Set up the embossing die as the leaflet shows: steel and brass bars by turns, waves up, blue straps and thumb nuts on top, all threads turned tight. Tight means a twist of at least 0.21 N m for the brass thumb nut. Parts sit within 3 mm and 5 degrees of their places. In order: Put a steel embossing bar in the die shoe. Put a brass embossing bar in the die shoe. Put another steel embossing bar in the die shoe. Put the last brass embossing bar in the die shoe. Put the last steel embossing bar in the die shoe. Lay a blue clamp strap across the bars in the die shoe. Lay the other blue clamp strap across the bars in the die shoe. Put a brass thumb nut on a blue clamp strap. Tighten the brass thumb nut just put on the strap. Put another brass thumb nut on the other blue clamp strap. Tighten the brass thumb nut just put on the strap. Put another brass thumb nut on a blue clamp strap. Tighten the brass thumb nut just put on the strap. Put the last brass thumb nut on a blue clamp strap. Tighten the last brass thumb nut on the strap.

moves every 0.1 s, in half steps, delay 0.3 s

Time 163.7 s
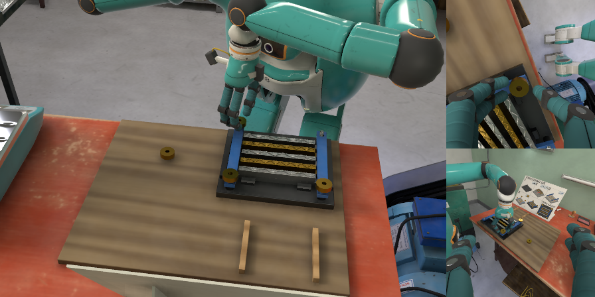C539 R469599534542532415417476450126t500425646i512574647m488574647e419650599 L514660482500600500545500589035t500527645i512475646m488474647e580604446

L500500500500390498500
L498500500500392498500
L498500500498390500500e501478504
L498500500498390500500
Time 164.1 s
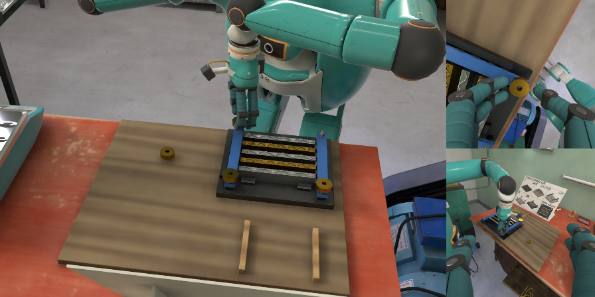C539 R469599534542532415417476450126t500425646i512574647m488574647e419650599 L514660482500600500464500593035t500527645i512475646m488474647e580601446

L500500500500390498500
L500500498500390498500
L500500498500390500500
L500500498500390500500e505476505
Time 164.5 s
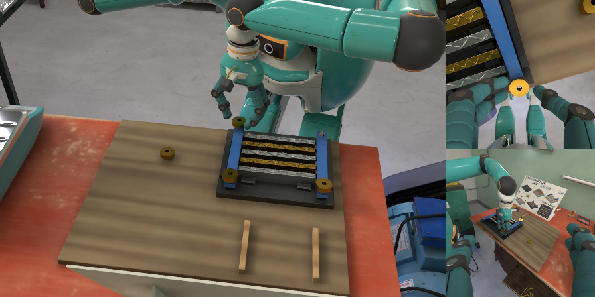C539 R469599534542532415417476450126t500425646i512574647m488574647e419650599 L514660482500600500407500537035t500527645i512475646m488474647e580597447

L500500498500390498500
L500500498500392498500
L500500498500390500500
L502500500498390500500
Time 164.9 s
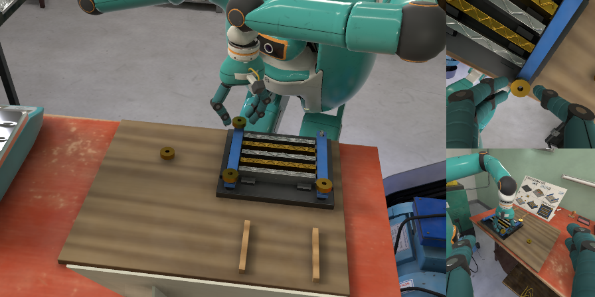C539 R469599534542532415417476450126t500425646i512574647m488574647e419650599 L514660481500600500410500456035t500527645i512475646m488474647e580593448

L502500500500392498500e500476508
L500502500500392498500
L502504500500390498500t500499500m500502500
L502508500500390500500t500495500i500504500m500506500
